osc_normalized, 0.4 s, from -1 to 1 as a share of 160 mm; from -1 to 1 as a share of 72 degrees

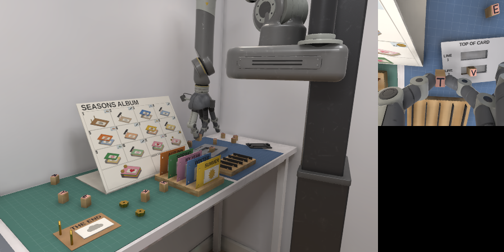R 386 -169 917, 7 -7 -100, -16 -99 6, 12, tips 0 -20 175, 30 102 174, 0 16 177, -30 104 173. Base. Camera -97 837 1176, 46 -87 -20, -88 -47 1

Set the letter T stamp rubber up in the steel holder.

[0.083, -0.485, -0.210, 0.013, 0.055, 0.087, 0.99, 0.000, 0.000, 0.000, 0.000, 0.000, 0.000, 0.000, 0.000, 0.000, 0.000, 0.000, 0.000, 0.000, 0.000, 0.000]
